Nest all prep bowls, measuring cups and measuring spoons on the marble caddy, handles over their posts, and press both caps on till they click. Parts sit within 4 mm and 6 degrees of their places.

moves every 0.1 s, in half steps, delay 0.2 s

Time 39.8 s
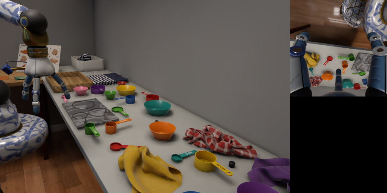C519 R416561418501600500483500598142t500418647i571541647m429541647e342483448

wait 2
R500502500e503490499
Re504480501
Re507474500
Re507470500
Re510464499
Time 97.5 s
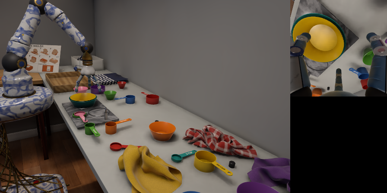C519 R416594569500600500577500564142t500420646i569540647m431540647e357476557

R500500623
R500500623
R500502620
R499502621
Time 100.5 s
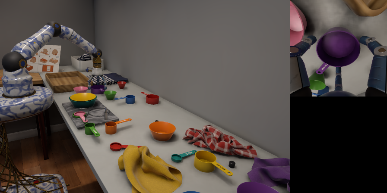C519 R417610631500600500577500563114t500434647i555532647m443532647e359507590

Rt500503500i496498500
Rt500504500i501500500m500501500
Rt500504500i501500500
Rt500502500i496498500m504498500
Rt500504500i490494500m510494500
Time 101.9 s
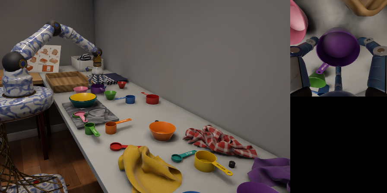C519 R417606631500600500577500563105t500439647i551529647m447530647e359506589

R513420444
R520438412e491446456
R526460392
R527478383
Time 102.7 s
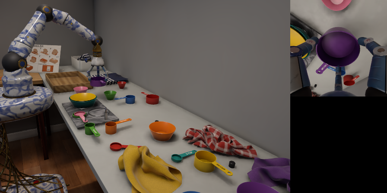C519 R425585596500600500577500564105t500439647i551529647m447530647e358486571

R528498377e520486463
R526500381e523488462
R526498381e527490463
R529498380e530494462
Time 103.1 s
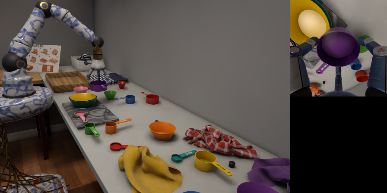C519 R431585569500600500577500564105t500439647i551529647m447530647e362481561

R529500380i486495500e533498462
R527500383e533502464
R523500393499500502500e533506469
R519502410e532508473
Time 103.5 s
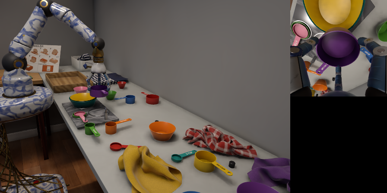C519 R437585542500600500577500564105t500439647i551530647m447530647e368479552

R514510442
R507518471
R502512489i487494500m514495500
hold
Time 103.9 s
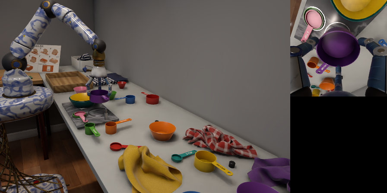C519 R441587526499600500577501564105t500439647i550530647m446530647e375481546

hold
hold
R496514502
R492530504498500499500
R495534504
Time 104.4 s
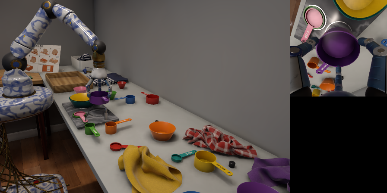C519 R441588525499600499577501564105t500439647i551530647m447530647e377481546

R496534502
R497532501
R500530500
R500530500
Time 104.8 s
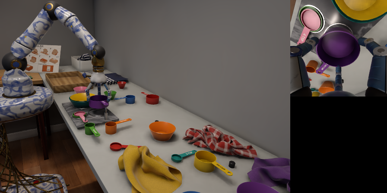C519 R440596525499600499577502564105t500439647i551530647m447530647e379483547

R498530499
R498528499
R498524499
hold
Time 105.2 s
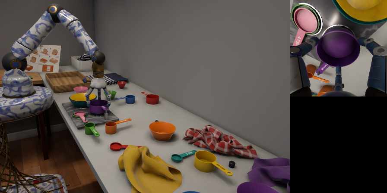C519 R440603525499600499577502564105t500439647i551530647m447530647e383486548

R500502500
hold
hold
Rt500505500i490495500m511496500
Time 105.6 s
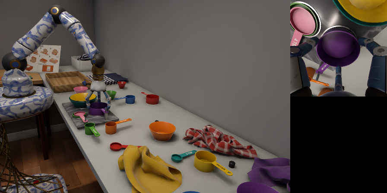C519 R439606525500600499577501564105t500439647i551530646m446531647e384487547

Rt500502500i497498500m504499500
Rt500499500i501500500m499500500
Rt500499500i501501500m499501500
Rt500498500i501501500m498501500
Rt500498500i502501500m498501500
Rt500494500i506504500m495503500
Rt500494500i507504500m495503500
R500500500m497502500
hold
Ri501500500
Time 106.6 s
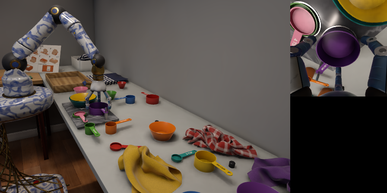C519 R439606525499600498577501564120t500432647i558534647m440534647e384488548

hold
R500498500
R500488500
R500476500
R500474500
R500478500e489494505
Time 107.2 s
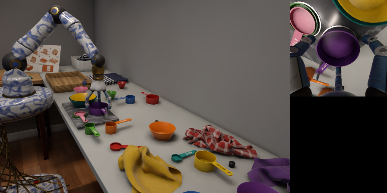C519 R439605525499600499577501564122t500431647i560535647m440534647e384487547

hold
R500496500
hold
hold
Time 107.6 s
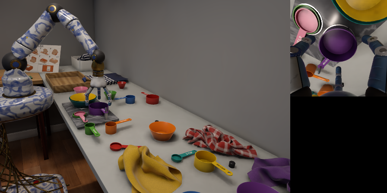C519 R439600526500600499577501564122t500431647i560535647m440534647e381485548

R508486506501494498500t500503500i497498500m502499500
R523472515502484497500t500509500i493496500m507496500
R548476532503468492500t500512500i489494500m510495500
R573488549503452488500i489494500m510495500
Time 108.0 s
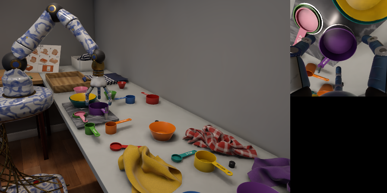C519 R440599526500600499576501565121t500431647i559534647m440534647e381485547

R587498557503442485500t500506500i489494500m510494500
R593500562502438482500t500504500i489494500m510494500
R595500563500436478500t500504500i489494500m510494500e534532503
R597500564498436477500t500506500i490494500m510494500e536534504
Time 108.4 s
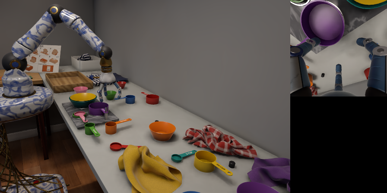C519 R455596535508600502550495586096t500443647i547528646m451528647e385487547

R597500564497438476500t500508500i490494500m510494500e538538501
R596502561495438478500t500509500i491495500m510494500
R596502561492438476500t500511500i496497500m505498500
R595500563490438475500t500512500i497498500m505498500
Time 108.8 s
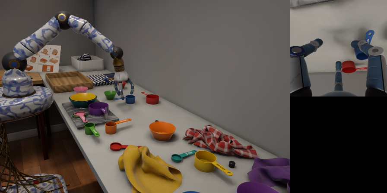C519 R477595550520598506503493600074t500449647i535521647m463521647e393495548

R590500560490442475500t500502500m502499500
R583502552491450477500t500503499i493496498m508495498
R562500541492462483500t500503500i499499500m501499500
R540500527494474487500t500503500i498499500m502499500
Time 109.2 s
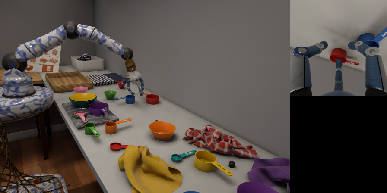C519 R498595563532594511457504590057t500462647i530518647m469518647e402508547

R520500513t500506499i496497499m505497499
R505500503501496496500t500503500i502501500m499501500
hold
Rm496502501
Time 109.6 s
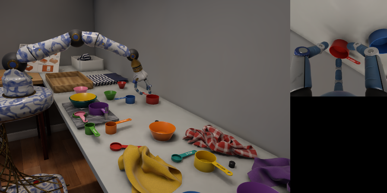C519 R508596570537592513441512579050t500464647i527516646m473516646e407517547

R503502499i502501501
R512514503
R523526505500502500500
R527542506
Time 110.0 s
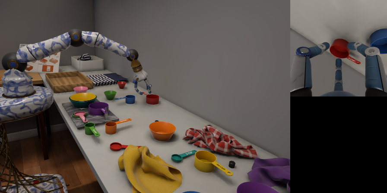C519 R508596570538591514440513579051t500466647i529517646m471517647e407517547

R523550505
R512550503
R504546501
R501536496
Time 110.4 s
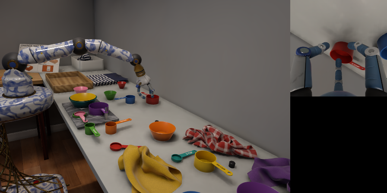C519 R513602571538592513441513579051t500466647i530517647m471517647e411529547

R496526488499500502500
R489512473498500506500
R484502458496500509500
R479498448496500514500
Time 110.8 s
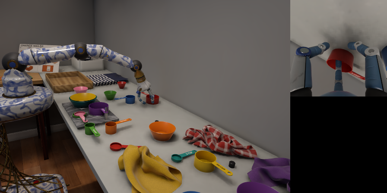C519 R513612570537592513440513579052t500466647i530517647m471517647e413534547

R479498445496500514500
R480498443496500514500
R479498445495500516500e503500485
R479496445495500516500
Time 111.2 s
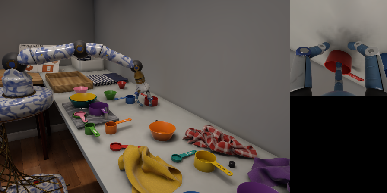C519 R509613559529595511440510579052t500466647i530517647m471517647e413531542

R478496447495500516500
R479496445495500516500
R480496443495500516500
R479498445496500514500
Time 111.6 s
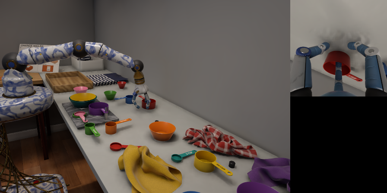C519 R504612547519598507439506579052t500466647i530517647m471517647e414530538

R477498444494500513500
R479496445495500511500
R479498445496500509500
R479498445496500509500
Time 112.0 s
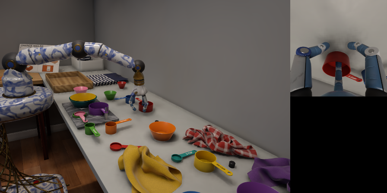C519 R499612534508600503438503579052t500466647i530517647m471517647e415530533

R479496445496500509500
R477498444
R477500444
R479500445
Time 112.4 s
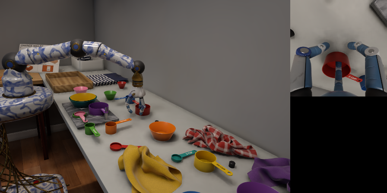C519 R494611522502600501438501579052t500466647i530517647m471517647e415528528

R479500445
R482498455
R486498467
R494500484499500502500
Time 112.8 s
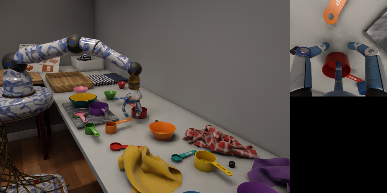C519 R489611510501600500438500579052t500466647i530517647m471517647e413522523

R498500496
hold
hold
R502478501t500497500i502501500m498501500
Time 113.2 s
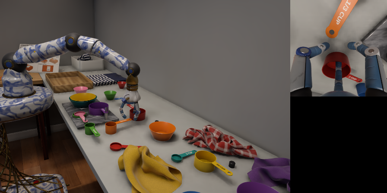C519 R487611505500600500438500579052t500466647i530517647m471517647e413520521

R504454505t500492500i507504500m493504500
R505438511t500487500i512507500m488507500
R507436519500498500500t500483500i515509500m485509500
R516454544502496501500t500482500i516510500m484510500
